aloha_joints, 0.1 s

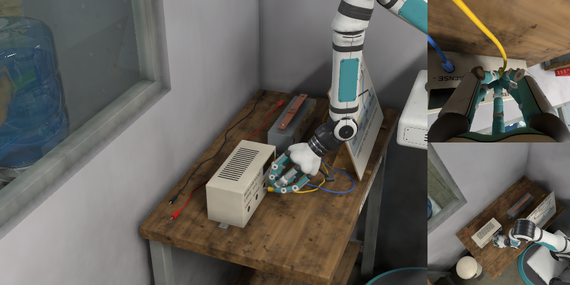R joints -35 43 137 5 -46 -29, 471 266 75, 63 35 -70, 29 72 63, 3, tips 0 -12 145, 15 2 146, 4 6 143, -7 7 144, -7 -4 143. Torso joints 756. Base. Camera -12 1611 1069, 38 -77 -51, -91 -42 -5
[-0.609, 0.750, 2.392, 0.094, -0.803, -0.510, 0.02, 0.000, -0.012, 0.145, 0.015, 0.002, 0.146, 0.004, 0.006, 0.143, -0.007, 0.007, 0.144, -0.007, -0.004, 0.143, 0.756, 0.000, 0.000, 0.000]

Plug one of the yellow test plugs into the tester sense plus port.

[-0.662, 0.718, 2.416, 0.239, -0.774, -0.602, 0.00, 0.000, 0.001, 0.138, -0.007, 0.003, 0.133, -0.004, -0.005, 0.134, 0.003, -0.005, 0.134, 0.005, 0.002, 0.134, 0.756, 0.000, 0.000, 0.000]
